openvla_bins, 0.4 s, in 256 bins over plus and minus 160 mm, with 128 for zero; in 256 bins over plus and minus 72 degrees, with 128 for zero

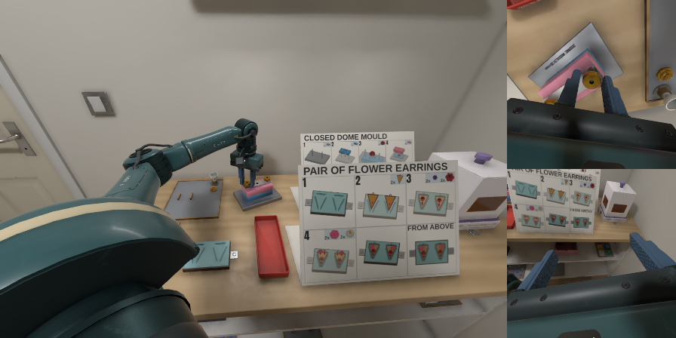R 433 205 -34, 15 -19 97, 92 -32 -20, 110. L -24 51 692, 0 86 51, -91 -22 37, 33. Base. Head 44 31. Camera 1286, 0 -86 -51

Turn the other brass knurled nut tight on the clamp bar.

128 128 128 128 128 128 255 128 128 128 128 50 82 76 128 128 128 128 128
